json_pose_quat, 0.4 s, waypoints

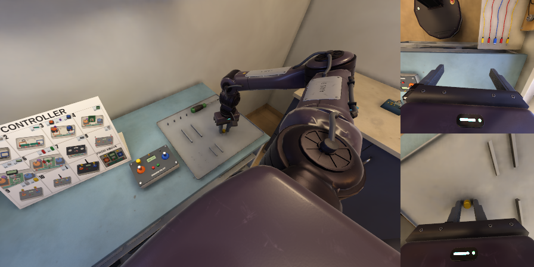R 380 -514 21, 0 0 -100, 50 87 0, 29. L 337 278 232, 0 0 -100, 24 97 0, 110. Base. Head -46 52. Camera 107 -55 651, 43 -45 -78, -72 -70 0
{"right": {"position": [0.380, -0.514, 0.021], "rotation": [0.001, -0.259, -0.966, 0.001], "gripper": 0.029}, "left": {"position": [0.337, 0.278, 0.232], "rotation": [0.002, -0.122, -0.993, -0.001], "gripper": 0.110}, "base": [0.000, 0.000, 0.000], "head": [-0.800, 0.900]}

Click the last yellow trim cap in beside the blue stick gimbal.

{"right": {"rotation": [0.000, -0.259, -0.966, 0.001], "gripper": 0.000}}
